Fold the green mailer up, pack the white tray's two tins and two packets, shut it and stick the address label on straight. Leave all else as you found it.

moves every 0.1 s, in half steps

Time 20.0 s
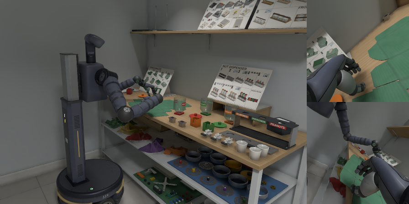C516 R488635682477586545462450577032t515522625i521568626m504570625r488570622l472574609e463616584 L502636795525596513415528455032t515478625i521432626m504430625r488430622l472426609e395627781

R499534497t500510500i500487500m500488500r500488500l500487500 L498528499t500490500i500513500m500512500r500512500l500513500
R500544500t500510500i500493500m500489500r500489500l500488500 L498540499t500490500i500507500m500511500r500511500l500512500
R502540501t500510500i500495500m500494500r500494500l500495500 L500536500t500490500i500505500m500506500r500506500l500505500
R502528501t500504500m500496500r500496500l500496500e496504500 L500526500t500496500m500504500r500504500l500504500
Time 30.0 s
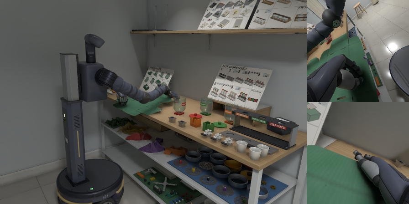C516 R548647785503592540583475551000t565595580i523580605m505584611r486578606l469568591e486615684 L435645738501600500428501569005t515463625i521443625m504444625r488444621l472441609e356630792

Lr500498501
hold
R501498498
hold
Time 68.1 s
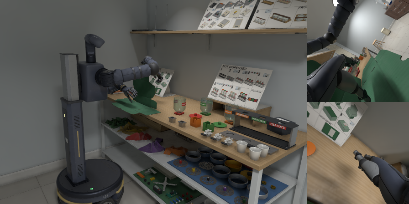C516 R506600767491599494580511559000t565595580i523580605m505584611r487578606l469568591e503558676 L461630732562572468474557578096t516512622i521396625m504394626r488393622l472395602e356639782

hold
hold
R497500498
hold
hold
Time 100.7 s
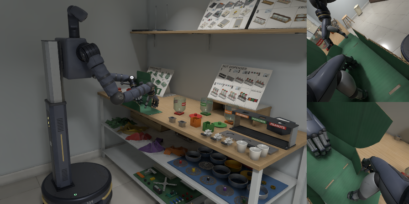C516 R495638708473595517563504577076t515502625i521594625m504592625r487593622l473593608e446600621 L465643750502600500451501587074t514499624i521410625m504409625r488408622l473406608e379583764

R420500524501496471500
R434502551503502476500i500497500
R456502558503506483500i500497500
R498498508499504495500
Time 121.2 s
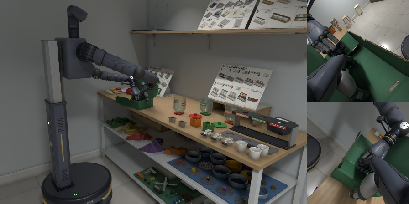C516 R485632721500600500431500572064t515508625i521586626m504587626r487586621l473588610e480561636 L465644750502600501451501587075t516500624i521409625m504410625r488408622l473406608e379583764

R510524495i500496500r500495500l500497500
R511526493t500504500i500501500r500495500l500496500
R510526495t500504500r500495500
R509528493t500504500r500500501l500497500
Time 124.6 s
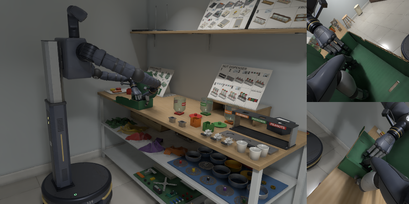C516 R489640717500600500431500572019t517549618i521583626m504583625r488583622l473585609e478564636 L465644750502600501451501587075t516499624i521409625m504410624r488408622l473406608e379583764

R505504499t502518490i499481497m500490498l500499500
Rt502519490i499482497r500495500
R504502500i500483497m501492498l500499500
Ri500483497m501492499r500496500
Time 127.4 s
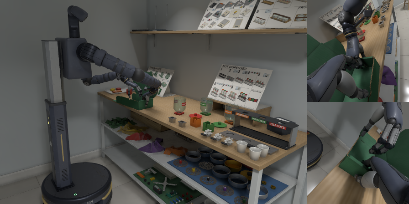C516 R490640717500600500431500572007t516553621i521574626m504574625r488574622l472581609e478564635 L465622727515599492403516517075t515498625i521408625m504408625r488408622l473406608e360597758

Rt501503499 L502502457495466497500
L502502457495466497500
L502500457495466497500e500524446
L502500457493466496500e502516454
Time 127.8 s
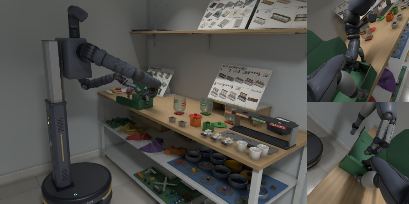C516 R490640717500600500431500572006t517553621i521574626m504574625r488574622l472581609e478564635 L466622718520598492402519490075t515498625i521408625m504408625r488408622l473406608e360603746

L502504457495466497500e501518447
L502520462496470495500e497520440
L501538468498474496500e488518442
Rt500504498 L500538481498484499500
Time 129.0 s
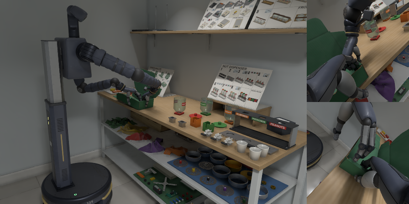C516 R490640716501600500431500572007t515551622i521573626m504573625r488572622l472581609e478564635 L467629709529595494409526468078t515499625i523404625m504408625r488408622l473406608e356608732

Li496510502
Rt503510495i500497499r500498499 L500528507i497511502
R498502508t504521488i500492498m500496499r500497499 L499516509i497511501
R496502511t506530480i499485496m500492498r500495499l500499500 L499500509i497511501
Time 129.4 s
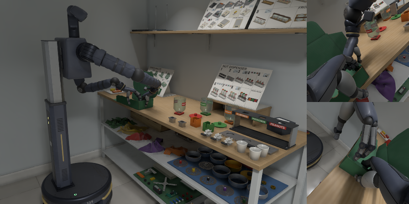C516 R490640717500600500431500572005t516553621i521573625m504573625r487573622l472581609e478564636 L467628710528596494409525468076t515499625i519408626m504408625r488408622l473406608e357608732

R492500514 L501486503
R491500515500502500500 L502474501i500508500
R492500514500502500500i500484496l500499500 L500476500i501502500
R493498508i500482496m500492497r500495499 Li502495499
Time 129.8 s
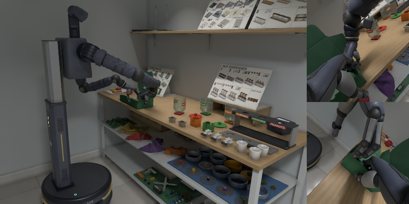C516 R488640720500600500431500572003t518556620i520575625m504573625r487570622l473580609e478565637 L467624710524597494408521468072t515499625i519415626m504408625r488408622l473406608e359607732

R497498505 Li502493500
R499500502
Li501497500
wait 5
R500498500
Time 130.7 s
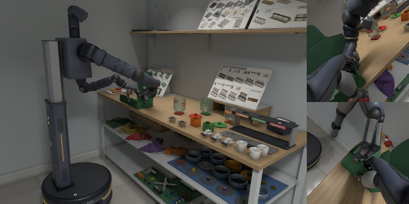C516 R488640720500600500431500573003t518556620i520575625m504572624r487570621l472579609e478565637 L467624710524597493408521468075t515499625i521408626m504408625r488408622l473406608e360607732

hold
Rt503526482i500481496l500499500
hold
hold
hold
hold
hold
Rt502526482l500499500
hold
hold
hold
hold
hold
hold
Rt502527481l500499500
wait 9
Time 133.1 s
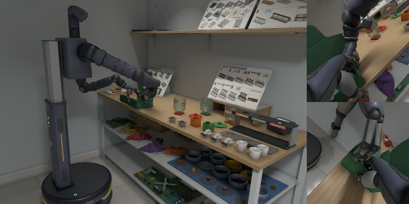C516 R488640720500600500431500573003t517556620i520575625m504572624r487570621l473577609e478564637 L467624710524597493408521468075t515499625i521408626m504408625r488408622l473406608e360607732

R483500506500494500500e503494507 L486500503500494500500
R467500513500488500500 L472500504500488500500
R460498516498486499500t501527481m501492498r501498500l500499500 L466500505500484500500
R462498517498486499500 L467498504500484500500
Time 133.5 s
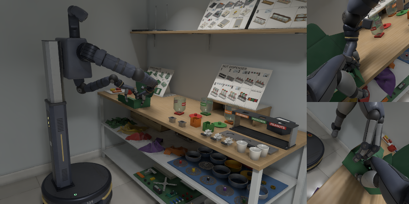C516 R481640723500600500425500566003t518556620i520576626m504572624r488568621l473576609e478564639 L461624711525597495411521459075t515499625i521408626m504408625r488408622l473406608e356609730

R471500513500488500500i501479495r500501501 L475500503500488500500
R480502507500490500500 L482502503500492500500
R489500503l500498500
hold
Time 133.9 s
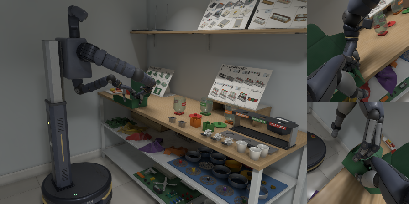C516 R477640724499600500422499562003t518556620i521576626m504572624r487570622l473575609e477565641 L458624711525597496413521455075t515499625i521408626m504408625r488408622l473406608e352610727

L500498500
R500500500
hold
Rt500527480i500480495r500499499l500498500 L500500500
L496496523501498505500e505496522
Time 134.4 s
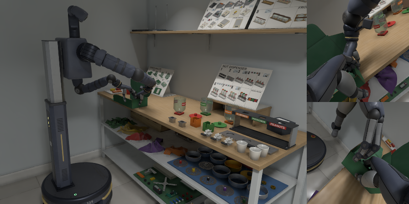C516 R477640724499600500422499562003t518556620i520576626m504572624r487570622l473574609e477565641 L458624711525597497413521455075t515499625i521408626m504408625r488408622l473406608e352610727

L487490564502494513500e515484565
Rr500496499l500498500 L483484595500490519500e519474593
L481482605501490522500e520468591
L482486604501490522500e513472571
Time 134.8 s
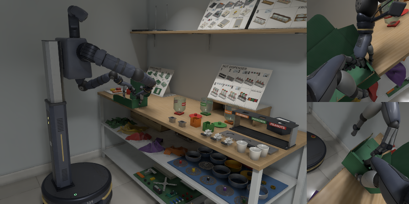C516 R477640724499600500422499562003t517556620i520576625m504572624r487569621l473571609e477565641 L454621729513599499414510450075t515499625i521409626m504408625r488408622l473406608e356605744

Rm500491497r501498500l500498500 L486492601501490522500e509476552
L498518585501492517500e505482534
R500500500 L519556562501496510500
Rt499527480r500499499l500501500 L533582546
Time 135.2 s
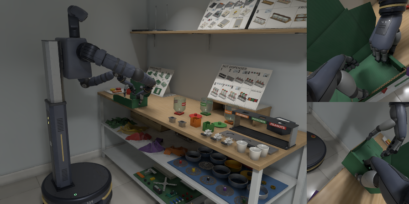C516 R477640724499600500422499562003t517556620i520576625m504572624r488569622l473570609e477564641 L453626748500600500416500445075t515499625i521408626m504408625r488408622l473406608e357601752

L539590535
L532576524
Rr500496499 L515552509
Rt499514492i501489499m500495499r500498500 L503534502
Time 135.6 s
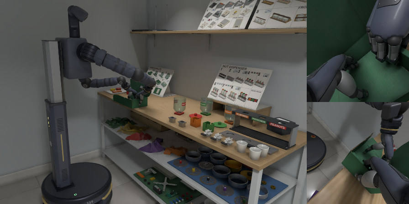C516 R477640724499600500422499562003t517557620i520576625m504572624r487569621l473571609e477564641 L460642754500600500416499445075t515499625i521408626m504408625r488408622l473406608e359601750

Rt501500500i500499500m500499500r501500500 L500530500
Rt500499500i500501500m500501500r500502500l500501500 L500528500m500499501
Rt500498500i500503500m500503500r500503500l500503500 L498528499t500498500
Rt500498500i500504500m500504500r500505500l500505500
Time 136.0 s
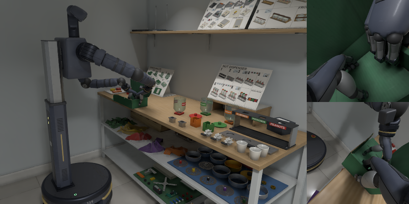C516 R477639724500600500422500562008t517553621i520578626m503574625r488571621l473572609e477564642 L460644754501600500417501445076t514500624i521409626m503410625r488408622l473406608e359601750

Rt499485501i500508499m500508500r500508500l500508500 Lt501497500m501497501
R501482503500508500500t499467503i500514499m500516500r500514500l500515500 Lt501496500
R494446506500522500500t499462504i501516500m500518501r500515500l500514499 Lm501496501
R493424503499532502500t499470502i501509500m501511500l501507499 Lt501495501
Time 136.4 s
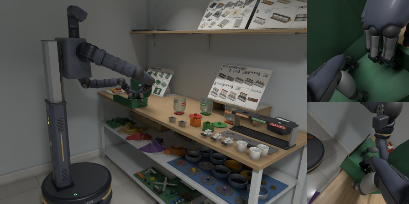C516 R476634724500600500427500568051t516525624i520592625m503590625r488585622l472588610e479562638 L460644754502600500417502445076t514501624i521408626m504410625r488408622l473406608e359601750

R497424493498534503500t499483500i501501500m501502500r500502500l500501500e525452450 Lm501495501
R508436479496534507500i500495500m500496500 Lt501494501
R520454458493532512500i500494500m500494500
R529470448491530515500t500498500i500494500m500495500 Lt501494501m501494502
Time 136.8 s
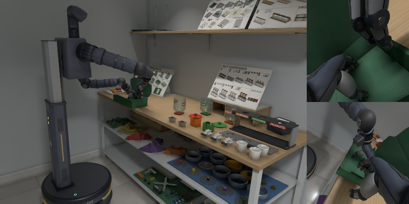C516 R476619718496600497447500585067t515508624i521591625m504590625r488587622l472589609e483553626 L460644754501600500417501445076t515500624i521408626m504410625r488408622l473406608e359601750

R534480451492530516500i500495500 Lt501493501
R534486460493528519500
R534492471495528520500i500499500m500499500l500501500 Lt502493501m502493502
R533496480495528520500 Lt502492501
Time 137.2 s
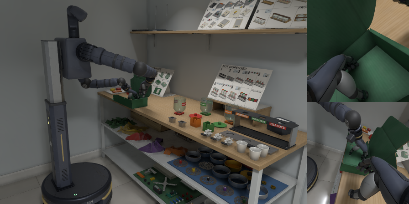C516 R482615709481598496467498594064t515507624i521586625m504587625r488587622l472589609e483551615 L460643754501600500417501445076t515500624i521408626m504410625r488408622l473406608e359601750

R533498485496528523500e499494483
R532498486496526523500 Lm501492501
R532498489497526521500 Lt502491501
R529500490497526521500 Lm501492501
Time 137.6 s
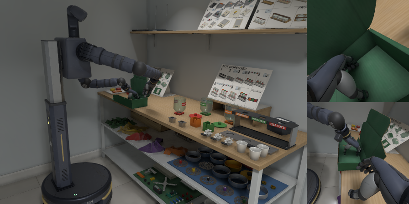C516 R488613705465594498488497599064t515507624i521586625m504586625r488587622l473589609e482551612 L460643754501600500417501445076t515500624i521408626m504409625r488408622l473406608e359601750

R531500488497528521500 Lm501492501
R532502489497528521500 Lm501492501
R532502489497526521500 Lt502491500m501491501
R524502491497520517500
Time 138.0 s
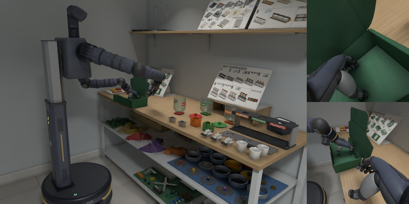C516 R493612702450587505509499600064t515507624i521586625m504586625r488587622l473589609e482552609 L460643753501600500417501445076t515499624i521408626m504409625r488408622l473406608e359601750

Lt502491500
Lt502490501
hold
R507504504499500502500
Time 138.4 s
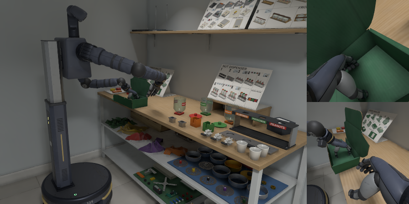C516 R494612701448585507513500599064t515507624i521586625m504586625r488587622l473589609e481552608 L460644753501600500417501445076t515499624i521408626m504409625r488408622l473406608e359601750

hold
Lm501491502
R512504512502506504500 Lt502490501
R524508526504518512500
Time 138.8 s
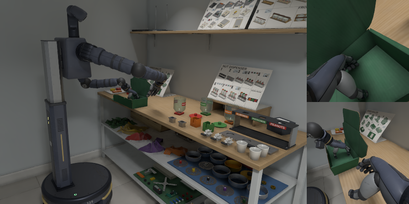C516 R495612703446583510517499599064t515507624i521586625m504586625r488587622l473589609e481553609 L460643753501600501417502445075t515499624i521408626m504408625r488408622l473406608e359601750

R535512535506526517500 Lt502490501
R537512539508528519500 Lt502490501m501491501
R537512539508528519500
R537512536508528519500e498516522 Lm501490501
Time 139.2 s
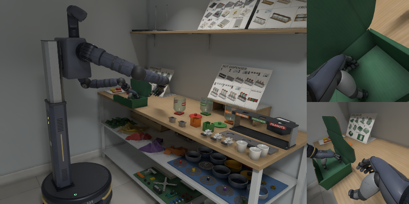C516 R502614711438574527538498593064t515507624i521586625m504586625r488587622l473589609e481558614 L460643753501600501417502445075t515499624i521408626m504408626r488408622l473406608e359601750

R537512536508528519500
R536510538509528517500
R535512539509528517500
R537512539508528519500
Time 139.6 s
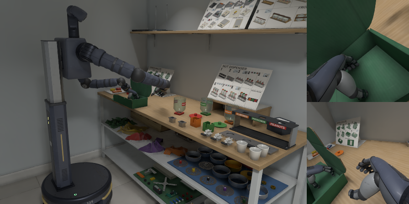C516 R509615719437563545557498582064t515507624i521586625m504586625r488587622l473589609e480562619 L460643753501600501417501445075t515498625i521408626m504408626r488408622l473406608e359602750

R539516544509528517500
R541518552510530515500
R535522563510528515500 Lt502489500m501490500
R526522574510526511500e474538566
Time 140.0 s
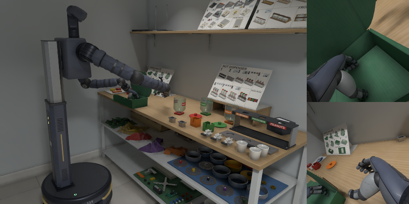C516 R516617732441552562573500569064t515507624i521586625m504586625r488587622l473588609e477568630 L460643753501600500417501445075t515498624i521408626m504408625r488408622l473406608e359602750

R498520573509520508500e474538547
R457514563506510506500
R444508539502502504500 Lm501491501
R457506505
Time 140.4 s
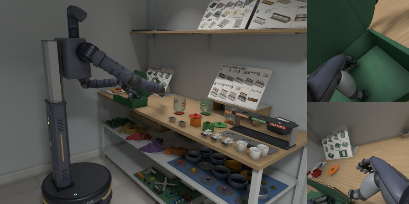C516 R508619743444547568577500564064t515507624i521586625m504586625r488587622l473588609e473574634 L460644753501600500417501445076t515498624i521408626m504407625r488408622l473406608e359601750

R473508486 Lm501492501
R477508484500498500500
R476508486502496501500 Lt503489501
R475506487502494501500 Lm501493502
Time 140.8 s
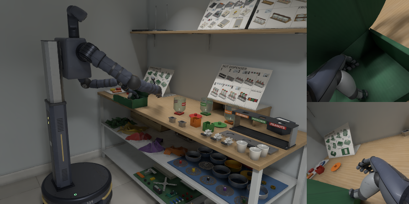C516 R502619739443547567576500565062t515509624i521586625m504586625r488587622l473588609e472575626 L460644753501600500417501445076t515498624i521408626m504407625r488408622l473406608e359601750

R474508489499494502500
R472508492499492502500t500496500
R480508495500492500500 Lm500493501
R488508500t500492500
